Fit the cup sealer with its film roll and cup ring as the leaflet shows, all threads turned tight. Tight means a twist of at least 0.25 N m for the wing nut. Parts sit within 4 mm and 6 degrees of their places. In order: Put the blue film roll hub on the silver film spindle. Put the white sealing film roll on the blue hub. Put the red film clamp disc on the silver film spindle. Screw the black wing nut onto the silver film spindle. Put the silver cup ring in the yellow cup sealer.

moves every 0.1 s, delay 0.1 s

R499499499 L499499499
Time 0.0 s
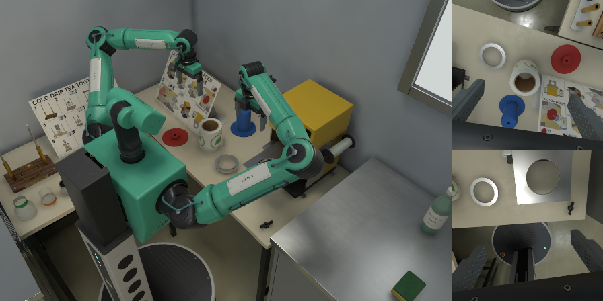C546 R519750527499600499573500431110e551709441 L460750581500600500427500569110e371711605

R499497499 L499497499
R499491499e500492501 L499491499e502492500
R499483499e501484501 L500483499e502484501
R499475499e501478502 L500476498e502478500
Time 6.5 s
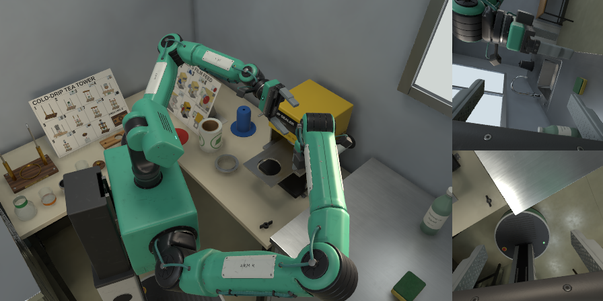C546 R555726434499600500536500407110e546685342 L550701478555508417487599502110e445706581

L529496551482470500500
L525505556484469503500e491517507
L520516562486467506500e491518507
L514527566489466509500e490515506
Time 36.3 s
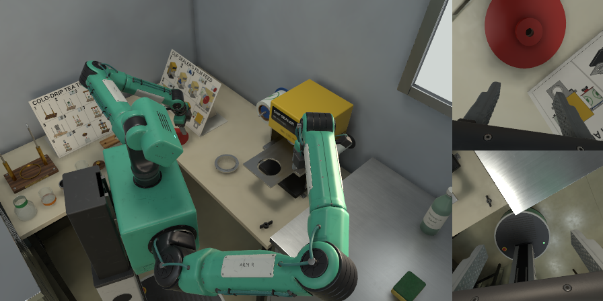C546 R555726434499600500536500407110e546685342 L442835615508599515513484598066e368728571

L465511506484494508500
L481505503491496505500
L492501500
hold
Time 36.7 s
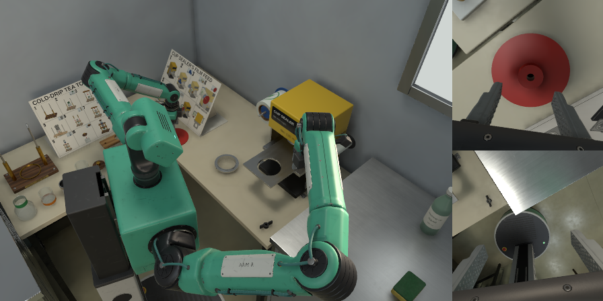C546 R555726434499600500536500407110e546685342 L432838618500600500508500600066e370729573

hold
L498512501
L497524503
L498528503
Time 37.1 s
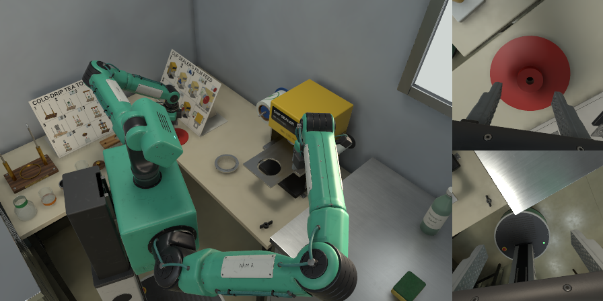C546 R555726434499600500536500407110e546685342 L431843618500600500508500600066e372730574

L499525501
L500518499
L499511499500500500460
L499504499500500500460
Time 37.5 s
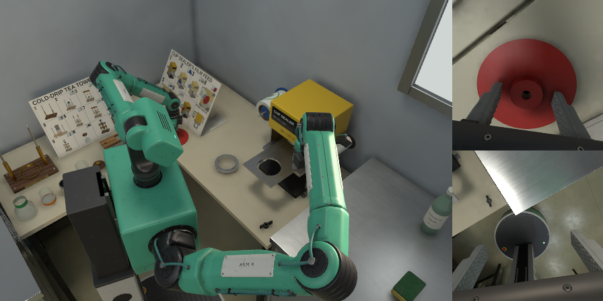C546 R555726434499600499536500407110e546685342 L431851619500600500508500600062e376733577

L499501499500500500460
L500500499500500500490
L500500499501500500490
L500500499500500500490
L500498499
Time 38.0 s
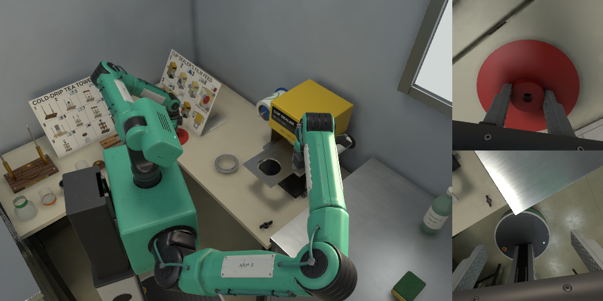C546 R555726434499600500536500407110e546685342 L431852619500600500508500600041e377733577

L499492499
L499484499
L499472499
L500464498
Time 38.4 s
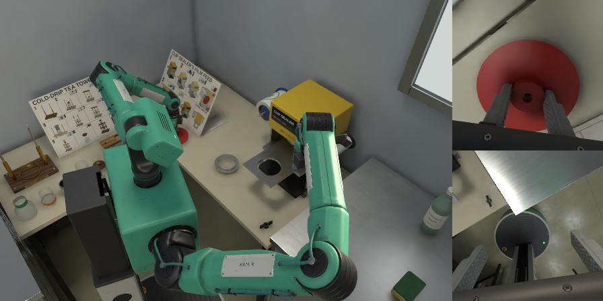C546 R555726434499600499536500407110e546685342 L431848619500600500508500600041e374731575

L499474499
L500490499
hold
hold
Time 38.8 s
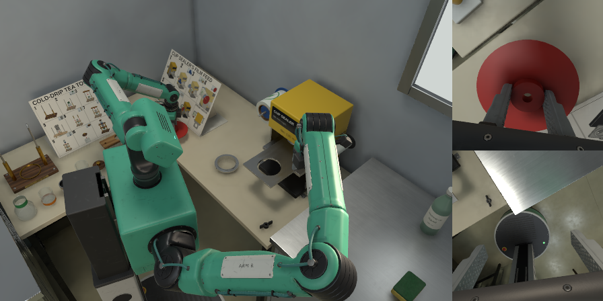C546 R555726434499600500536500407110e546685342 L431840619500600500508500600041e371729574

hold
hold
L513495493508503496500e495501497
L529493488515506493500
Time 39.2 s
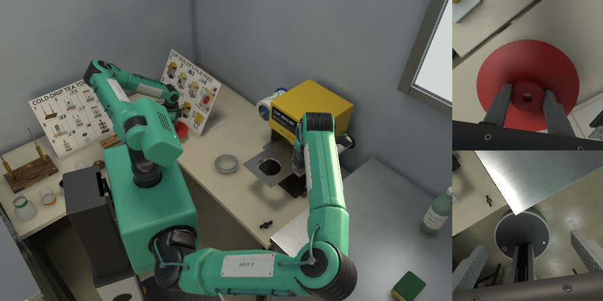C546 R555726434499600499536500407110e546685342 L431840619500600500508500600041e371729574

L544490483521508489500
L551488481524509488500
L556486479526510487500e505509504
L557485480526511486500e508515507
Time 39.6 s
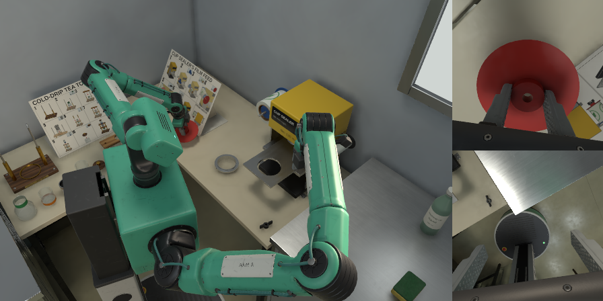C546 R555726434499600500536500407110e546685342 L451836612517594531518467593041e370730573

L558485480526511486500e516520512
L560484479527512486500
L563483478528512485500
L563482478528512485500
